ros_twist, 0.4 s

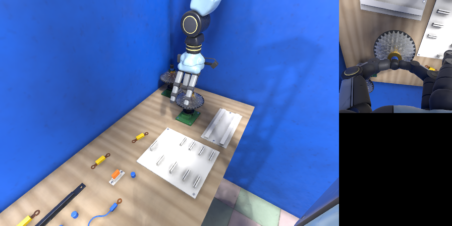R 695 -136 164, 0 0 -100, -51 86 0, 16, tips 0 -23 157, 30 118 162, 0 16 159, -30 117 163. Camera 184 282 597, 64 -39 -66, -53 -85 -1

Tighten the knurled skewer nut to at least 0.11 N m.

twist: {linear: {x: 0.002, y: 0.000, z: -0.001}, angular: {x: -0.01, y: 0.00, z: -2.00}}
gripper: {position: 0.001}
thumb: {thumb_x: 0.000, thumb_y: 0.004, thumb_z: 0.002}
index: {index_x: 0.000, index_y: -0.027, index_z: 0.017}
middle: {middle_x: 0.000, middle_y: 0.000, middle_z: 0.000}
ring: {ring_x: 0.000, ring_y: -0.026, ring_z: 0.016}
